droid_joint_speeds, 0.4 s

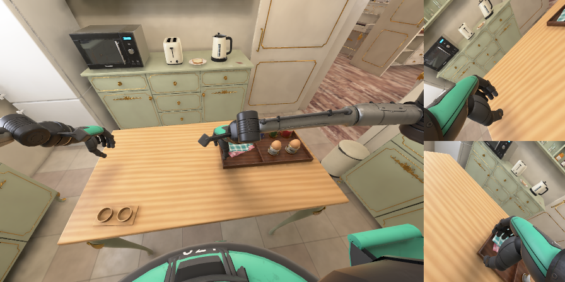R joints 93 52 -107 128 43 -65 78, 418 -93 152, 0 0 -100, 98 20 0, 55, tips 15 12 124, 21 82 125, 4 82 125, -13 82 122, -28 85 109. L joints 106 81 -119 112 71 -41 27, 474 329 153, -1 -1 -100, -97 23 1, 30, tips 15 -24 125, 21 -70 125, 4 -70 125, -13 -69 122, -28 -72 109. Torso joints 369. Base. Head -8 46. Camera 90 -11 566, 67 -10 -74, -14 -99 0

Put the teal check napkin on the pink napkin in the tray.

done
